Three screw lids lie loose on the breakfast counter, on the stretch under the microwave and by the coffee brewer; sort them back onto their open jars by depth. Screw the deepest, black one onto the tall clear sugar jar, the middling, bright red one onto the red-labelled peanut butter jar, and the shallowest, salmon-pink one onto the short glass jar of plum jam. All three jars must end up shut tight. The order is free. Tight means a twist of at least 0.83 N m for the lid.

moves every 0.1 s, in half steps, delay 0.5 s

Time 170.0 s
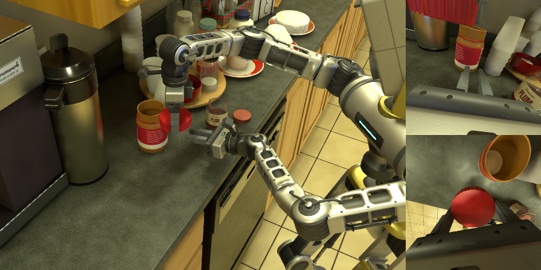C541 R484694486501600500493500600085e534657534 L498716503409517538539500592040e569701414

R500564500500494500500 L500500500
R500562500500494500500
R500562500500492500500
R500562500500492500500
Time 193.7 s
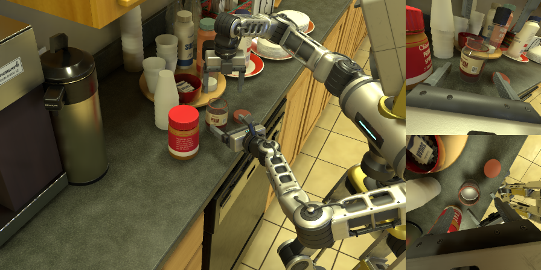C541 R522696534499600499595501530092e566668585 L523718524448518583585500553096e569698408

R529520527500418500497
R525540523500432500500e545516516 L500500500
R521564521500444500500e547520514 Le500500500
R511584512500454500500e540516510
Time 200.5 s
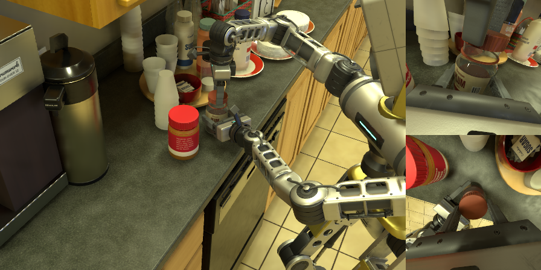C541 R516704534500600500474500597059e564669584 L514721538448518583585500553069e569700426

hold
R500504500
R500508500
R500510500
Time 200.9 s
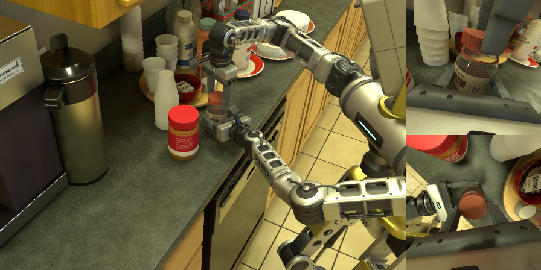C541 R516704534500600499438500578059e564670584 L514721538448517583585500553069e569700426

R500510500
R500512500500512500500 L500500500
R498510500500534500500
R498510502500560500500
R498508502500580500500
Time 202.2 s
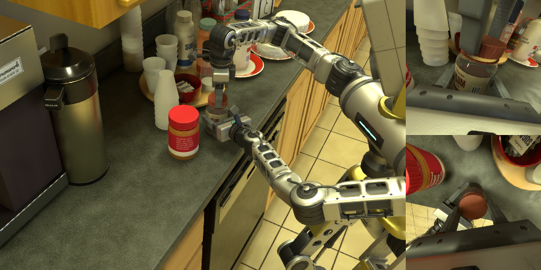C541 R517705534499600500518500598059e564670584 L514721537448517583585501553069e569700426

R500508502498594500500
R500508502498594500500
R500508500498596500500
R500508500500596500500
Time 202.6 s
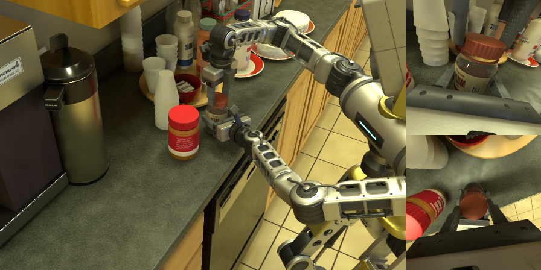C541 R516705534500600500577500563059e564671584 L514721538448518583585501553069e569700426

R500508500500594500500
R500506500498594500500
R502508500498594500500
R500508500498596500500
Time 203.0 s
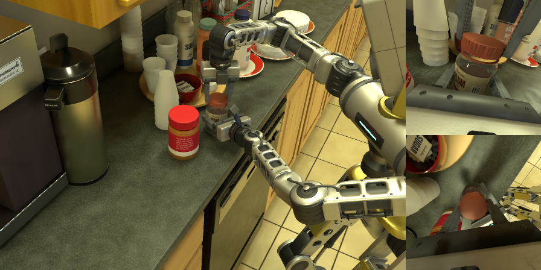C541 R517705534499600500600500498059e564671584 L514721538448517583585501553069e569700426

R500508500500596500500
R500508500500594500500
R500506500498594500500
R500508500498594500500
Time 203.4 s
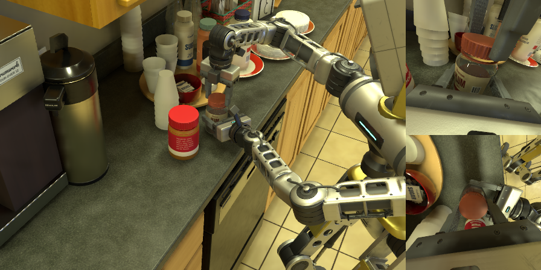C541 R516705534500600500574500433059e564671584 L514721538448517583585501553069e569700426

R500508500500596500500
R500508500500596500500
R500508500498594500500
R500508500498592500500
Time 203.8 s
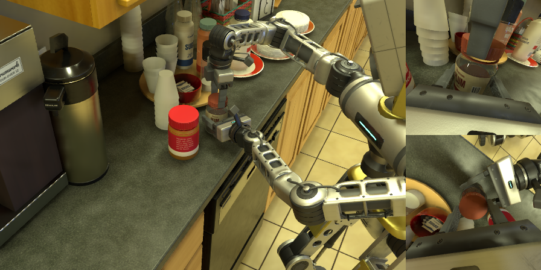C541 R516705534500600500513500401059e564672584 L514721537448517583585501553069e569700426

R500508500498590500500
R500506498498582500500
R498506498498572500500
R496508500500566500500
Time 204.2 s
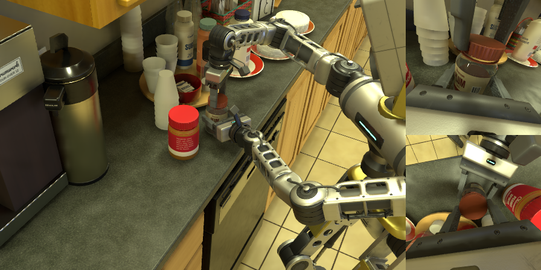C541 R516706534500600500439500421059e564672584 L514721538448517584585501553069e569700426

R496508500500554500500
R496508502500542500500
R496506504500530502500
hold
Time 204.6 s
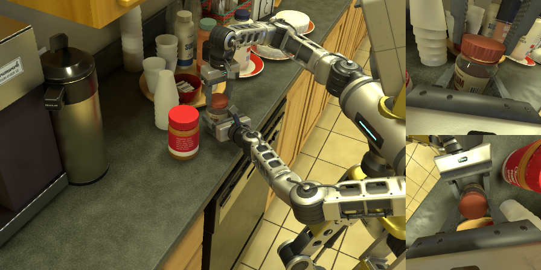C541 R517706533500600500407500464060e564672584 L514721538452518586587500549071e569699425

hold
hold
R496506500500504500500 L498500500500496500500
R496504500500500500524 L500500500500500500525
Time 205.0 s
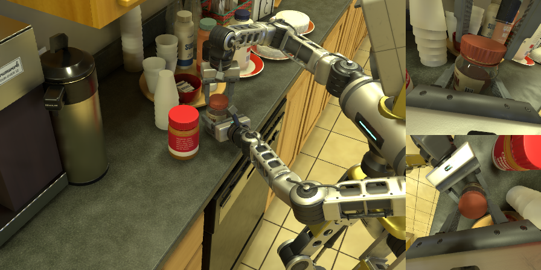C541 R517706533500600500401500486060e564672584 L514721537451518585587500550071e569699425

hold
hold
hold
R500496500 L500500498
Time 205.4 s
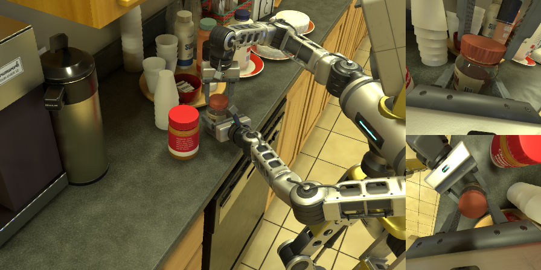C541 R517706534501600500401501488060e564672584 L514721537450518585586500551071e569699425

R500486500500504502500 L507498486500496500500
R502470498500508502500 L517492469500494500500
R514448491 L532486449500496500500
R525434487 L543482432
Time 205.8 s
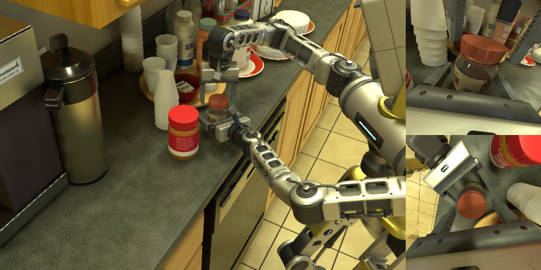C541 R516706534501600500401500488084e564672584 L514721537450518585586500550096e569699425

R537432480e494472492 L547476426
R543440476e500462496 L545474430
R537456480e504464498 L536478448
R525474487e504478500 L523484467
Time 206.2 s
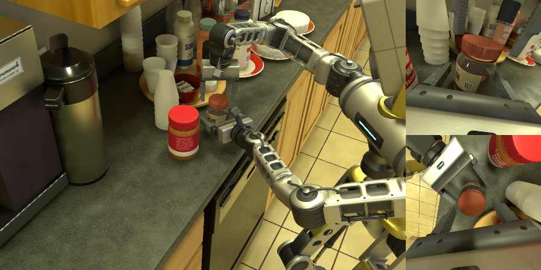C541 R517701533499600500400499492084e563671583 L517720533448518584585500553096e568698417

R512488495e504486500 L509492486500500500500
Re502494500 L502498496
R500500500
hold
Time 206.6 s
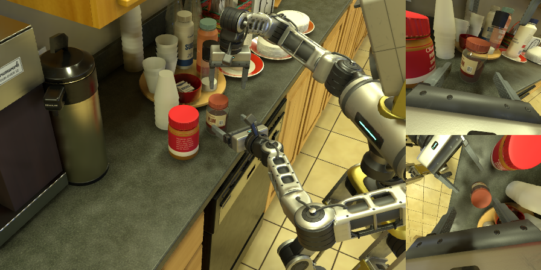C541 R525687529499600500400499492084e562664582 L527715517448518583585500553096e569694400

hold
L500500500
hold
hold
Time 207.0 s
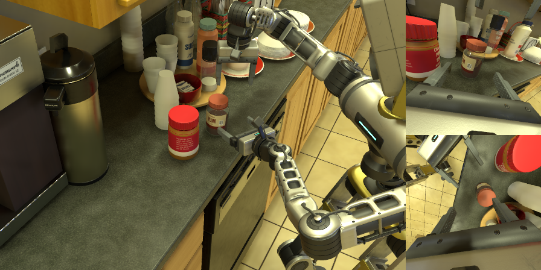C541 R527685528499600500400499492084e563662582 L529713514448518583585500553096e569693398

hold
hold
hold
hold
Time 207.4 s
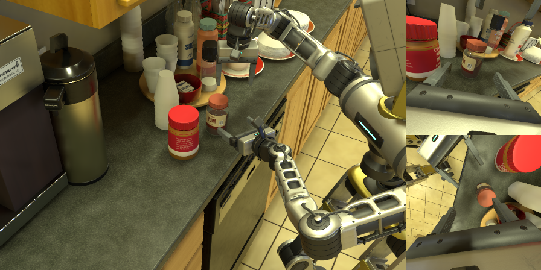C541 R527685528499600500400499492084e563662582 L528713514448518583585500553096e569693398

hold
hold
hold
hold
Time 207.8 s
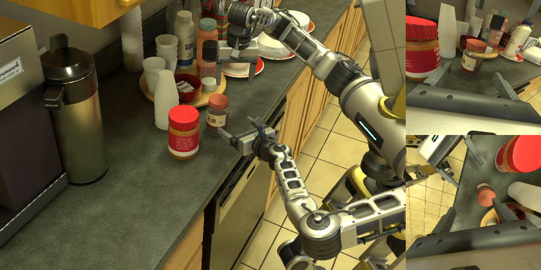C541 R527685528499600500400499492084e563662582 L528713514448518583585500553096e569693398

done
